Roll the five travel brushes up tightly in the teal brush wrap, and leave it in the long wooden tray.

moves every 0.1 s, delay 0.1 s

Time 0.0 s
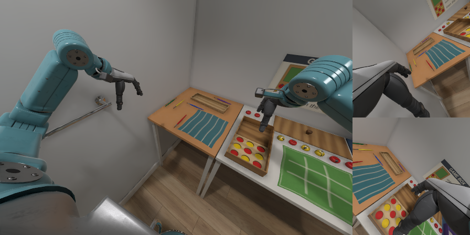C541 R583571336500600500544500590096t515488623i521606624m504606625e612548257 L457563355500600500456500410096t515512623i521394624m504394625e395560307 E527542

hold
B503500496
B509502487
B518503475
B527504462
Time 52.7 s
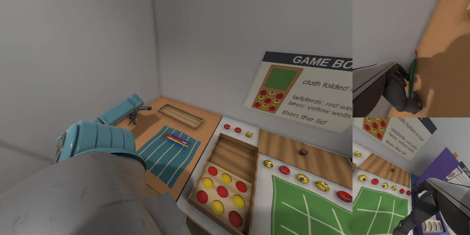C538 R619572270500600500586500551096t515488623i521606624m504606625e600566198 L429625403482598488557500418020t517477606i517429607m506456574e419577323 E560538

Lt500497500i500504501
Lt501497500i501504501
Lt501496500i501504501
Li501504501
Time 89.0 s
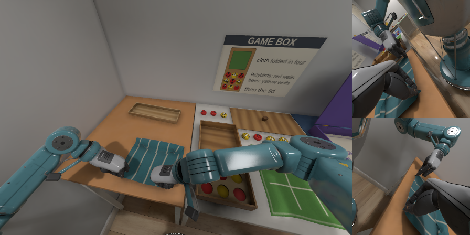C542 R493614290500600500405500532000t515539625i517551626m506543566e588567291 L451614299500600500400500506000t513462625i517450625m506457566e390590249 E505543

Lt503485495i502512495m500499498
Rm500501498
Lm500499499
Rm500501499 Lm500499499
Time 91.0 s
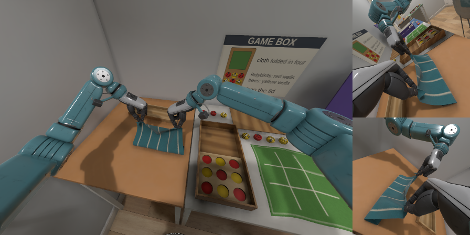C542 R505592349500600499405500531000t515539625i517551626m506545563e582549298 L464592358500600499400500492000t512462625i517450625m506455563e419569300 E505543

R507531529 L506531530501494500500
R505534521 L504534521501496500500
R504533514 L503533513t504486496
R502530508 L502531508
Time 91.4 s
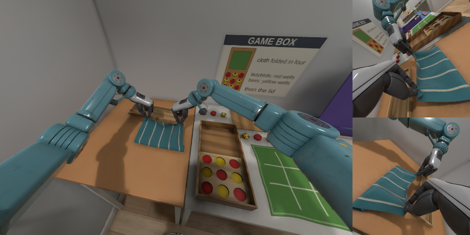C542 R508604360500600499405500531000t515539625i517551626m506545563e573555299 L466604370500600499401500485000t512462625i517450625m506455563e426568302 E505543

R501527505 L501528505
R501525503 L501525503
R500517501 L500518501
R500507501 L500509500
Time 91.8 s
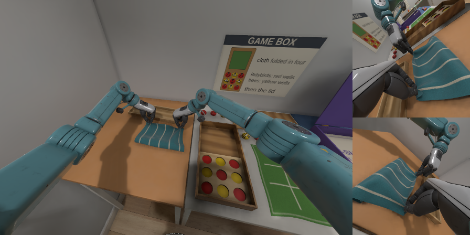C542 R508615362500600500405500532000t515539625i517551626m506545563e570560298 L467615371500600500401500485000t512462625i517450625m506455563e429570302 E505543

hold
hold
hold
L500498500
R500498499t501508497i501494498m500500501 L500497500t503492498i501506498m500501502
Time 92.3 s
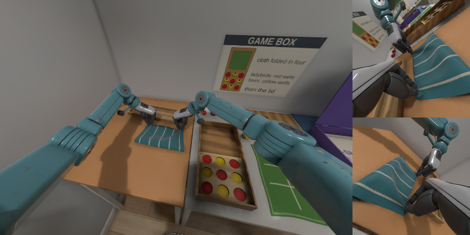C542 R508616363500600500405500532000t515539625i517551626m506545563e570560298 L467617371500600500401500485000t512462625i517450625m506455563e429570302 E505543

R500494498t500490500i499513501m500499506 L499495499t503510501i499487502m500501505
R500491496500501500500t500473500i498527501m500501508 L498492496500499500500t503526500i499472501m500501510
R500488491499507501500t501469500i499530500m500499509 L496489491500494500500t502530499i499469500m500501509
R500486485498514503500t500478499i499523499e532494496 L494487487499489500500i499476499
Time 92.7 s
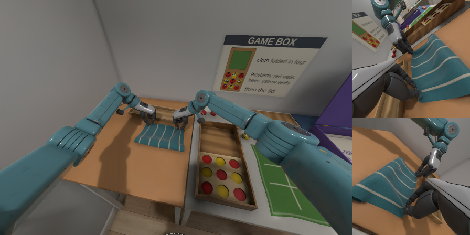C542 R508614361500600500406500533020t515522626i515569627m506545570e574559298 L466614370500600500401500484019t515478626i516431627m506456570e426572300 E505543

R501487481498518504500i500512499m500499503e535492495 L493487483499487499500i499488499
R501489480497519504500 L493488482499486499500t500503500e480518481
R500493483497519504500t500499500 L493492485499485499500
R500496486497518505500 L494496487499485499500
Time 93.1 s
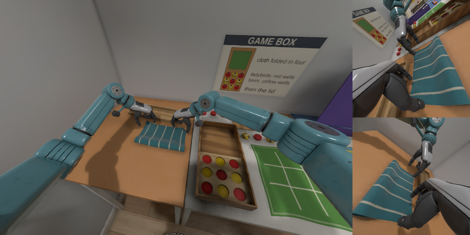C542 R508608354495600498417497556042t515507624i515586626m506543574e587557295 L463609364501600499406500465042t515493624i515414626m506457574e417580293 E505543

R500499488497518505500 L495499489499485499500
R500501488497518504500 L495500489498485499500
R500501488497519504500 L495501489498485499500
R500502488497519504500 L495502489499485499500
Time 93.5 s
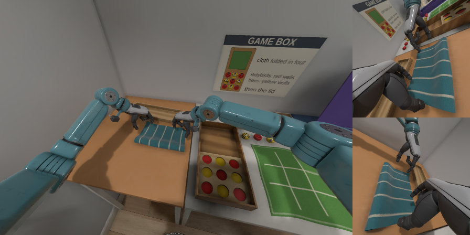C542 R508608348488599497435495576043t515507625i515586626m506543574e592558293 L461608359503600498417501445042t515493625i515414626m506457574e412584286 E505543

R500502487497519504500 L495502488499485499500
R500502487497518504500 L495502488499485499500
R501502488497518504500 L494501489499485499500
R500501488498519504500 L495502489499485499500
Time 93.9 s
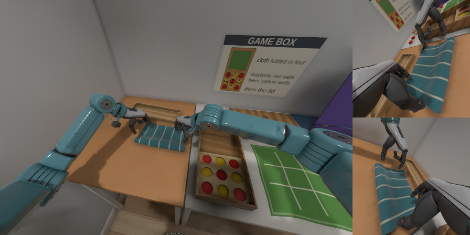C542 R508609343481598497458495591043t515507625i515586626m506543574e594562291 L459609354504600497431501428042t515493625i515414626m506457574e408588280 E505543

R500501488498519504500e500508497 L495502489499485499500
R500502487497518504500 L495502489499485499500
R500502487497518504500 L495501488499485500500
R500502487497518504500 L495501488499485500500
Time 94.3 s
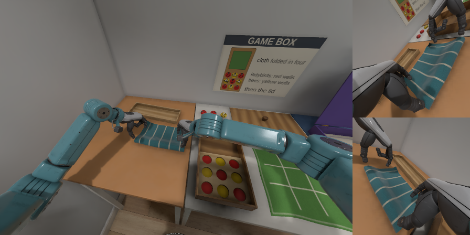C542 R508609338475597499484496599043t515507625i515586626m506543574e594567289 L457609349507600497449501414042t515493625i515414626m506457574e406592274 E505543

R500501488498518504500 L495501489499486499500
R500501490498516503500 L496502491499488499500
R500501493499510502500 L498502494499492500500
R500501496499505501500 L499501497499495500500
